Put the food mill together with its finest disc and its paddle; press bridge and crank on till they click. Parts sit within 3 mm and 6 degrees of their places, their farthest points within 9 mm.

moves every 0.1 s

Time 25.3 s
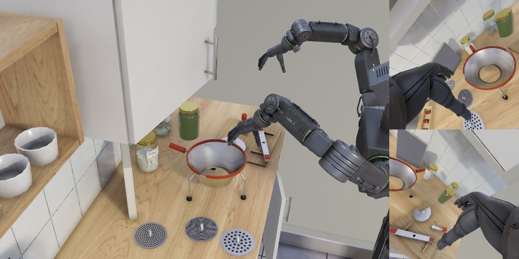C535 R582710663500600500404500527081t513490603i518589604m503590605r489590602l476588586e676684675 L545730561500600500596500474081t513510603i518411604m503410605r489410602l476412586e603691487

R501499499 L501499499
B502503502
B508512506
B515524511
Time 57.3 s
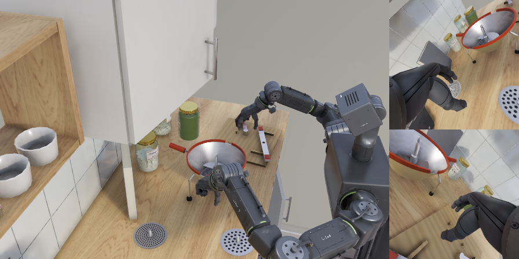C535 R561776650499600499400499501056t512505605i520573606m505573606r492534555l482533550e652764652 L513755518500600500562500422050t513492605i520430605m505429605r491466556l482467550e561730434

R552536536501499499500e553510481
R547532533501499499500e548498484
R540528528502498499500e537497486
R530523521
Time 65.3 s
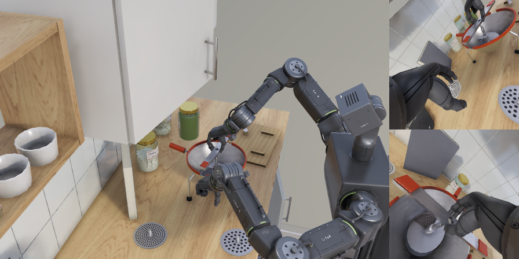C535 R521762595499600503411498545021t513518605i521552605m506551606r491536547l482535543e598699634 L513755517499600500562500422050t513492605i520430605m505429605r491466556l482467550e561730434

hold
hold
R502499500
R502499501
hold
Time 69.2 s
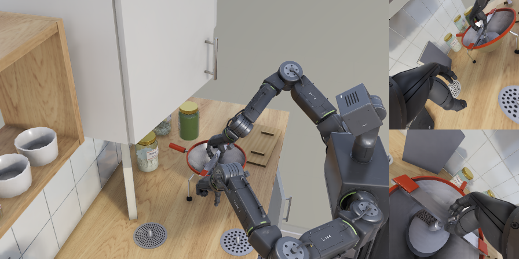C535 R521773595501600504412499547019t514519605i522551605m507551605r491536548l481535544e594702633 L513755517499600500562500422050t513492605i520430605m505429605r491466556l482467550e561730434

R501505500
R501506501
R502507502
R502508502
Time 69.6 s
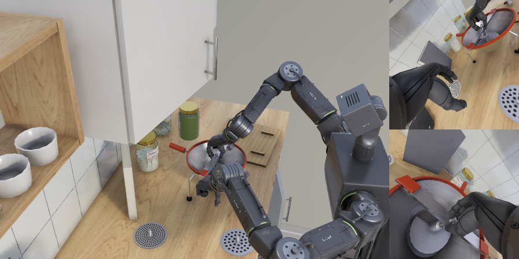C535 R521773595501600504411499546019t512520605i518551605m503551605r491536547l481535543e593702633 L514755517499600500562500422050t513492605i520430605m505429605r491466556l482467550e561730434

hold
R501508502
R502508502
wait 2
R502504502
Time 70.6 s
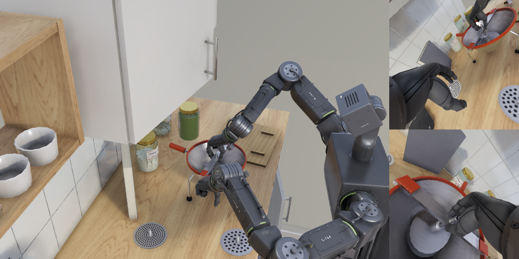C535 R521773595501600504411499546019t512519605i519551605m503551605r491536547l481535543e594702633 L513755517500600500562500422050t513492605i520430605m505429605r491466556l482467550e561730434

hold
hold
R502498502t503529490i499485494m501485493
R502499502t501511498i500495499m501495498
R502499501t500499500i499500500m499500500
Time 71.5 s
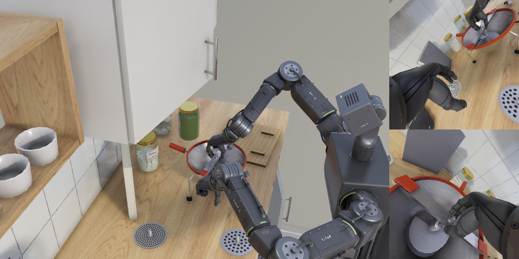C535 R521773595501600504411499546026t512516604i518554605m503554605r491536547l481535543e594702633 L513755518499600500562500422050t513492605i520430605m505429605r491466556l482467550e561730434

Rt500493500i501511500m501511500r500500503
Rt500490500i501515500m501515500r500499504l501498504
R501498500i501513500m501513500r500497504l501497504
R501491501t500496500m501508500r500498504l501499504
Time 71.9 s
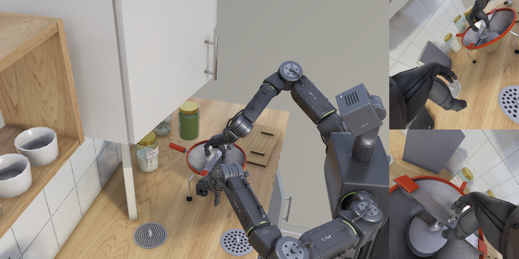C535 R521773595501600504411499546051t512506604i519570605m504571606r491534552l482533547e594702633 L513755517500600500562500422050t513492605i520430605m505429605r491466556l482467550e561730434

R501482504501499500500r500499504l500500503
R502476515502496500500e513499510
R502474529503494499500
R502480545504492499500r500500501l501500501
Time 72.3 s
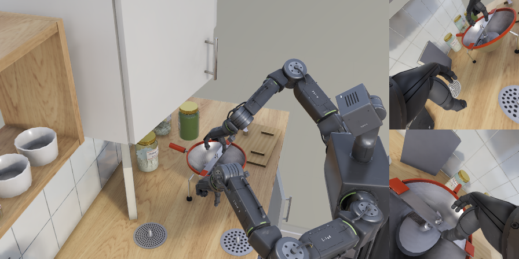C535 R521765601501600506409499542054t512506604i520572605m505572606r491534555l482533549e598701635 L513755517500600500562500422050t513492605i520430605m505429605r491466556l482467550e561730434

R502486557505490499500
R505493564506489499500
R508498567506488499500
R514503566506488500500
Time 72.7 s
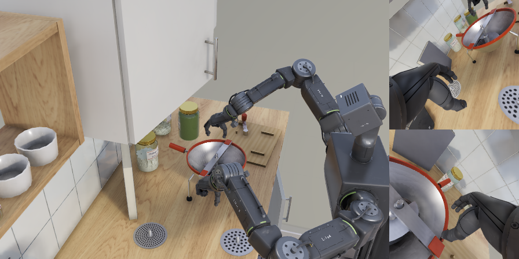C535 R523763622502599512405498530054t512506604i520572605m505572606r491534555l482533550e610706645 L513755518500600500562500422050t513492605i520430605m505429605r491466556l482467550e561730434

R520508564506488500500e542536530
R527515560506488499500
R532520557507488499500
R534523554507488499500
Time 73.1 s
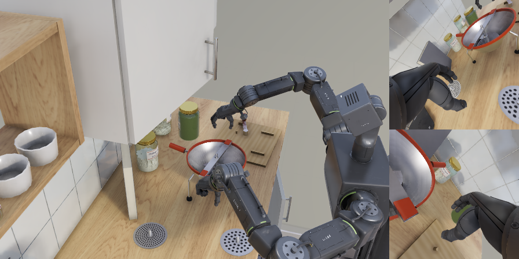C535 R532768643500598518401497517054t512506604i520572605m505572606r491534555l482533550e625719654 L513755518500600500562500422050t513492605i520430605m505429605r491466556l482467550e561730434

R535524553506488499500
R536524552506488499500
R536525552506489499500
R536525552506489499500e536564495
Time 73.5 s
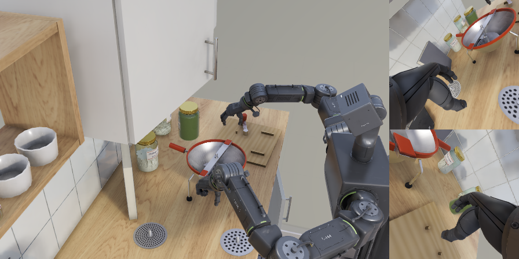C535 R544776661498597524400497503054t512506604i520572605m505572606r491534555l482533550e641741658 L513755518500600500562500422050t513492605i520430605m505429605r491466556l482467550e561730434

R536525552507489499500e531554491
R536524551507489499500e529544489
R535523549506489499500e525534489
R532520545506490499500
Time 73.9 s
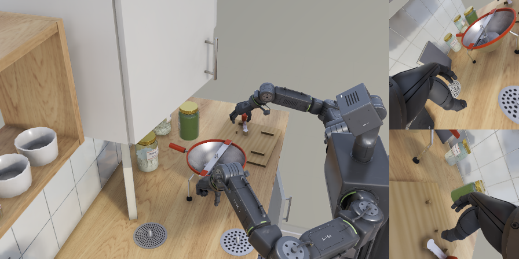C535 R554784675495595529400498491054t512506604i520572605m505572606r491534555l482533550e651758654 L513755518500600500562500422050t513492605i520430605m505429605r491466556l482467550e561730434

R527517538505492499500
R520515527504494499500
R513514517503496499500
R507512508
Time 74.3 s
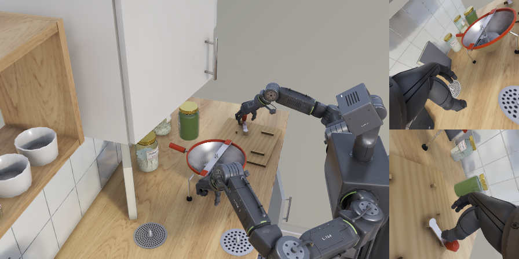C535 R562789686494594533401499483054t512506604i520572605m505572606r491534555l482533550e655763652 L513755518499600500562500422050t513492605i520430605m505429605r491466556l482467550e561730434

R504511503
hold
hold
R501500499
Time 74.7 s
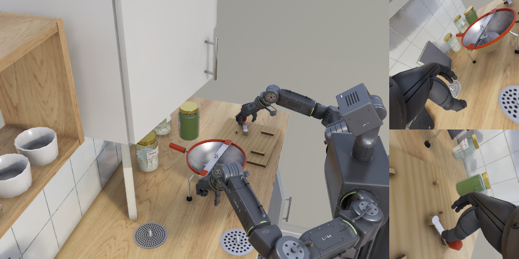C535 R563792687494594534402500482054t512506604i520572605m505572606r491534555l482533550e655764651 L513755518499600500562500422050t513492605i520430605m505429605r491466556l482467550e561730434

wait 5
R501498498
hold
R501498498
hold
hold
R501506498t500505500i500495500m500495500
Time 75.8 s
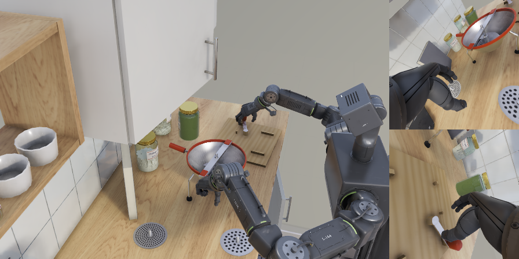C535 R562792687494594534402500483054t512506605i520572605m505572606r491534555l482533550e655764651 L513755518499600500562500422050t513492605i520430605m505429605r491466556l482467550e561730434

R501515498
R501524499t500505500i500495500m500495500
R501529499t500504500i500495500m500495500
R502528499t500504500i500495500m500495500
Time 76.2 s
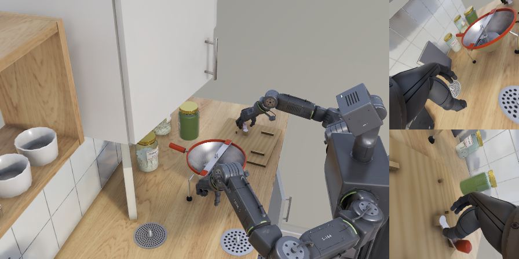C535 R562800687494594534402500483040t512512605i520565605m505565606r491534555l482533550e655766650 L513755518499600500562500422050t513492605i520430605m505429605r491466556l482467550e561730434

R502524499t500504500i500495500m500494500
R502518499t500504500i500495500m500494500
R501513498t500504500i500495500m500494500
R501508498t500504500i500495500m500494500
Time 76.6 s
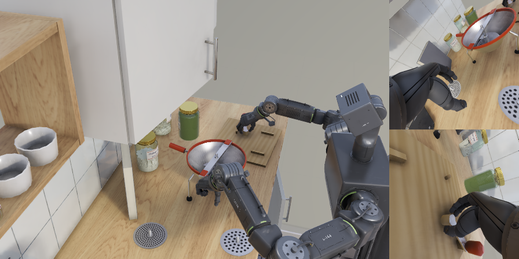C535 R562807687494594534402500483029t512517605i520558605m505558606r491534555l482533550e656768649 L513755518499600500562500422050t513492605i520430605m505429605r491466556l482467550e561730434

Rt500505500i500495500m500494500
Rt500505500i500495500m501494500
Rt500505500i500495500m501494500
Rt500505500i500495500m500494500
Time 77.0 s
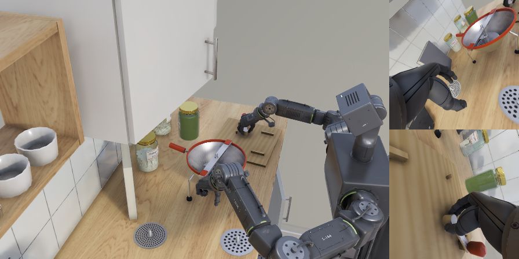C535 R562807687494594534402500483019t513521605i520552606m506552606r491534555l482533550e656769649 L513755518499600500562500422050t513492605i520430605m505429605r491466556l482467550e561730434

Rt500500499i500494500m500499499
Ri500496500
R501498499t501510498i500497499m500494498
R501495499t502518496i499495498m499491497r500500498l500500498
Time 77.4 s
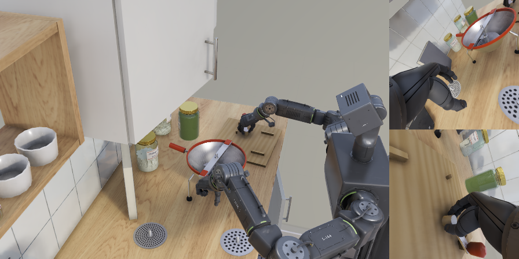C535 R562807687494594534402500483017t513520604i520550606m506550606r491534555l482533550e656769649 L513755518499600500562500422050t513492605i520430605m505429605r491466556l482467550e561730434

R501492499t502523494i499493497m499489496
R501488499t502521494i498492496m499489495r500500497
R501485499t501519494i498491496l501500498
R501480499r500500498e499491504
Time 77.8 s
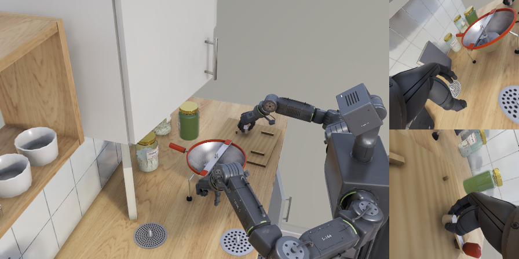C535 R562804687494594534402500483016t513522604i520550605m505551606r492533552l482533547e656768650 L513755518499600500562500422050t513492605i520430605m505429605r491466556l482467550e561730434

R501477499r500500498l501500498
R501477499
R501480498m499488494r500500498l500500498
R501487498
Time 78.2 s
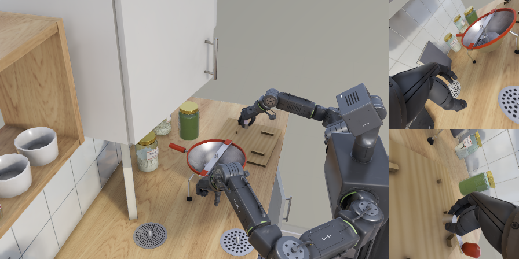C535 R562797687494594534402500482016t513522604i520550605m505550606r492533550l482533545e656766651 L513755518499600500562500422050t513492605i520430605m505429605r491466556l482467550e561730434

Rr500500498l500500498
hold
R501498499
hold
Rr500501499l500501500
R499496495500499500500
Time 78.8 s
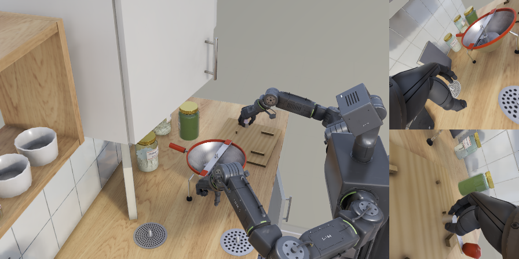C535 R562796687494594534402500483015t513522604i520550605m504550606r492534548l482534543e655765651 L513755518499600500562500422050t513492605i520430605m505429605r491466556l482467550e561730434

R495491488
R488485478501498500500
R482479468502497500500
R477473459502497500500
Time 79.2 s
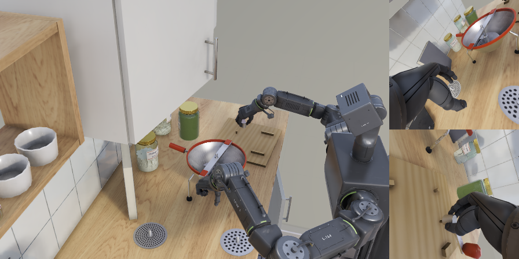C535 R558791680493594535402500480015t513522604i520550605m504550606r492534548l482534543e654763652 L513755518499600500562500422050t513492605i520430605m505429605r491466556l482467550e561730434

R473468452502496501500
R470465448501496501500
R468464445501496501500
R468464444501496500500t500519494r500501499l500501499
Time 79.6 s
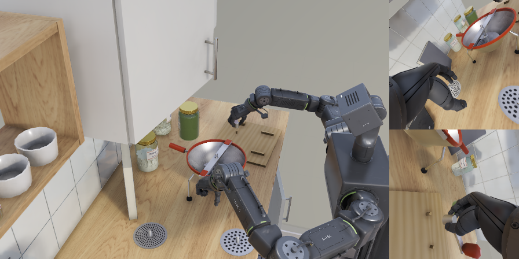C535 R547780664491593536403500476015t513522604i520550605m504550606r492534548l482534543e647754656 L513755518499600500562500422050t513492605i520430605m505429605r491466556l482467550e561730434

R468463444502496501500
R468463444502495501500
R468463444502495501500e460428495
R468464442501495501500i499492497r499501500
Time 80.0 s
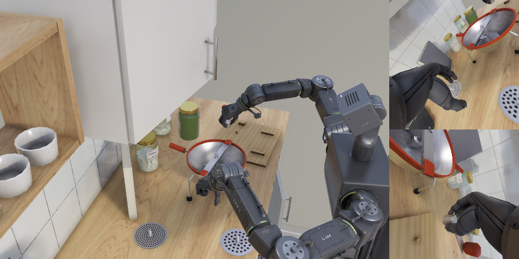C535 R537770649490592538404501472015t512522604i520550605m504550606r492535547l482535543e636731657 L513755518499600500562500422050t513492605i520430605m505429605r491466556l482467550e561730434

R469465440501495501500
R471468438501495501500
R476473434502495501500
R483479431502496501500
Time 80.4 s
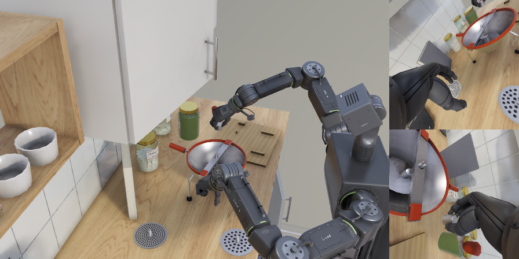C535 R525759626487591540406501467015t512522604i520550605m504550606r491536547l482535543e621712651 L513755518499600500562500422050t513492605i520430605m505429605r491466556l482467550e561730434

R490486428501496501500
R495492429501496501500m500487493
R499496434501496500500e468476471
R501499444501496500500
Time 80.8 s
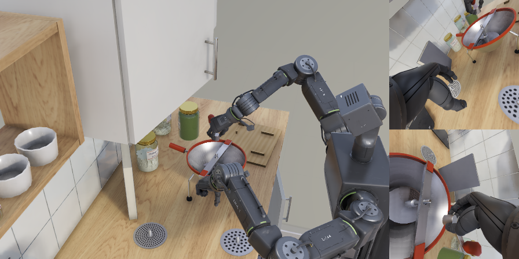C535 R522756604485590541407502463015t512522604i520550605m504550606r491536547l482535543e610700641 L513755517499600500562500422050t513492605i520430605m505429605r491466556l482467550e561730434

R502502456
R502505470500498501500
R502508484
R502511494
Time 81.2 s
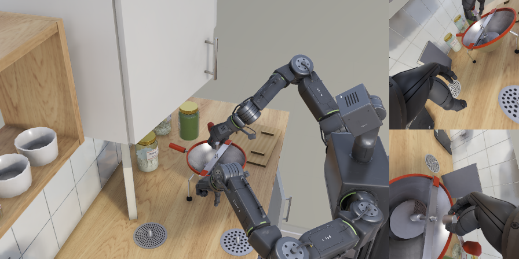C535 R522758594484590541408501461015t512522604i520550605m504550606r491536547l482535543e604697636 L513755517499600500562500422050t513492605i520430605m505429605r491466556l482467550e561730434

R501511499500499500500
R501509500
hold
hold
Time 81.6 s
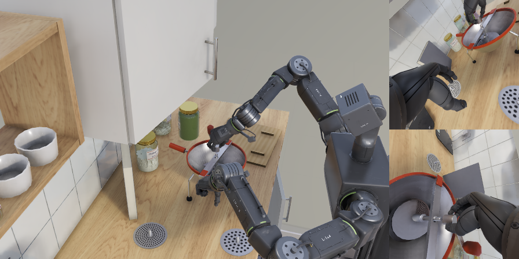C535 R522761594484590541408501460015t512522604i520550605m504550606r491536547l482535543e602698636 L513755518499600500562500422050t513492605i520430605m505429605r491466556l482467550e561730434

hold
R502500500
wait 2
R501504499
R501508499
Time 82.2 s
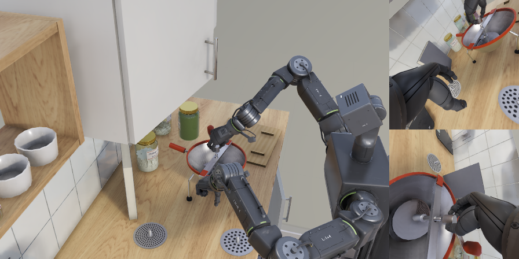C535 R522761594484590541408501460015t512522604i520550605m504550606r491536547l482535543e602698636 L513755518499600500562500422050t513492605i520430605m505429605r491466556l482467550e561730434

R501510499
R501509499
R501507499
R501506500499500500500
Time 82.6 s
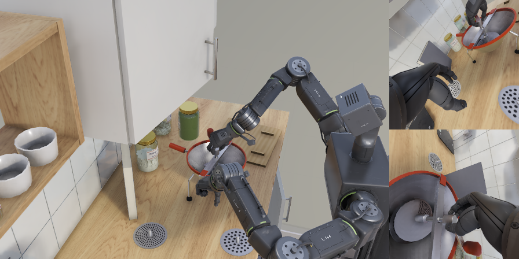C535 R522765594484590541408501460015t512522604i520550605m504550606r491536547l482535543e601699636 L513755517499600500562500422050t513492605i520430605m505429605r491466556l482467550e561730434

R502504500497500499500
R501502501494501498500
R501501501492501497500
R501501501491500496500
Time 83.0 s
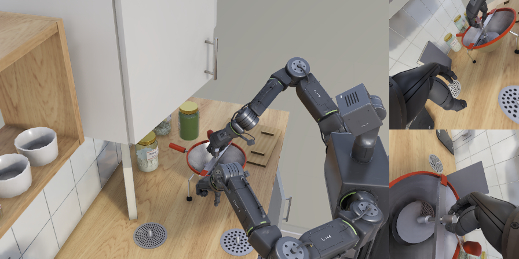C535 R522766594486592536408501461015t512522604i520550605m504550606r491536547l482535543e601700637 L513755517499600500562500422050t513492605i520430605m505429605r491466556l482467550e561730434

R501501501491500496500
R501501501491500496500
R501501501491500496500
R501501501491500496500
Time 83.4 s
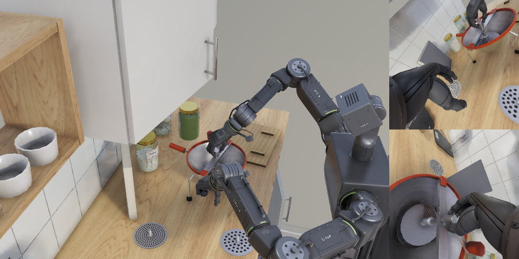C535 R522767594489596527408501461015t512522604i520550605m504550605r491536547l482535543e603703639 L513755518499600500562500422050t513492605i520430605m505429605r491466556l482467550e561730434

R501501501491500496500
R501501501490500496500
R501500501490500496500
R500500502490501497500
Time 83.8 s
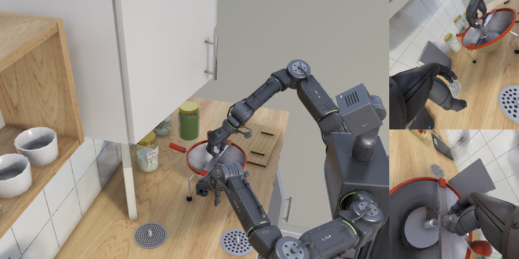C535 R522767594494598516408501460015t512522604i520550605m504549605r491536547l482535543e604705642 L513755518499600500562500422050t513492605i520430605m505429605r491466556l482467550e561730434

R501501501490501497500
R501501501491501496500
R501501501492500496500i498491497m501489495
R501501500493500497500
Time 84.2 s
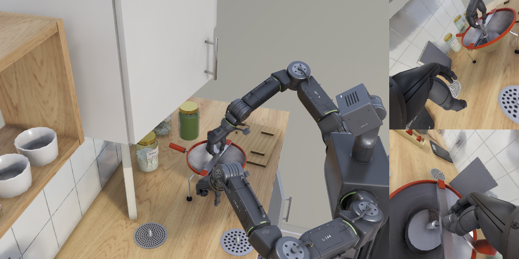C535 R522768594498600504408500461015t512522604i520550605m505549605r491536547l482535543e605708643 L513755518499600500562500422050t513492605i520430605m505429605r491466556l482467550e561730434

R501501500
Rm499490495
hold
hold
Rt501510498i499496499m499495498
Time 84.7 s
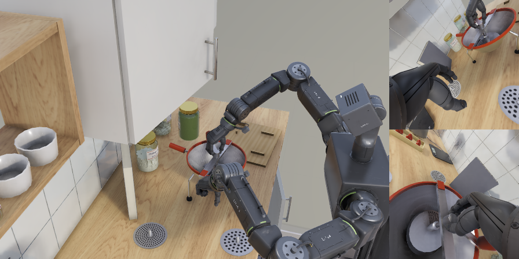C535 R522768594499600500408500461015t511522604i520550605m506549605r491536547l482535543e605709644 L513755518499600500562500422050t513492605i520430605m505429605r491466556l482467550e561730434

R502502499t501500500i500499500m500499500
Rt500499500i500501500m500501500
Rt500499500i500502500m500502500
Rt500498500i500502500m500502500
Rt501498500i500503500m500503500
